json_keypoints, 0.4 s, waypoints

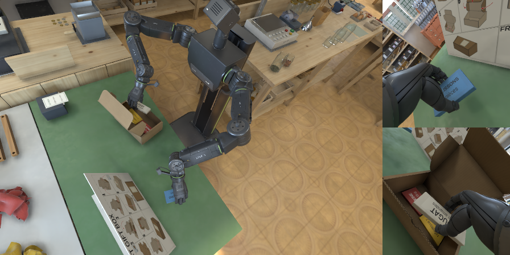R 489 -103 124, -1 -1 -100, 93 38 -1, 35, tips 13 14 105, 18 61 105, 4 61 106, -11 60 102, -23 57 92. L 618 408 75, 0 0 -100, -40 -91 0, 50, tips 12 -5 104, 18 -68 105, 3 -68 105, -11 -69 102, -23 -65 92. Base. Camera 821 521 1036, -45 -31 -84, -75 64 16
{"right": {"points": [489.8, -102.6, 243.8, 463.6, -113.7, 124.0, 514.4, -92.9, 123.6], "thumb": [13.1, 13.6, 104.5], "index": [17.8, 61.1, 105.5], "middle": [4.0, 61.1, 105.8], "ring": [-11.4, 60.3, 102.2], "little": [-23.2, 57.3, 91.6]}, "left": {"points": [618.1, 408.1, 194.6, 603.6, 376.0, 74.6, 632.0, 440.3, 74.6], "thumb": [12.2, -5.2, 104.5], "index": [17.5, -67.8, 105.0], "middle": [3.3, -68.3, 105.2], "ring": [-10.7, -68.7, 102.2], "little": [-23.0, -64.8, 91.9]}, "base": [0.0, 0.0, 0.000]}

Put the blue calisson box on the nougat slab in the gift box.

{"right": {"points": [509.0, -35.2, 201.5, 489.2, -38.3, 81.5, 529.1, -33.2, 81.6], "thumb": [13.2, 26.1, 102.6], "index": [17.6, 55.0, 104.4], "middle": [4.2, 58.0, 105.3], "ring": [-10.9, 58.1, 101.6], "little": [-23.0, 57.5, 91.6]}, "left": {"points": [617.9, 408.4, 194.8, 606.4, 383.0, 74.8, 628.9, 434.0, 74.8], "thumb": [12.1, -17.8, 103.8], "index": [17.4, -61.3, 104.6], "middle": [3.4, -64.3, 104.7], "ring": [-10.4, -67.0, 102.1], "little": [-23.1, -64.6, 91.9]}, "base": [-0.1, 0.0, 0.000]}
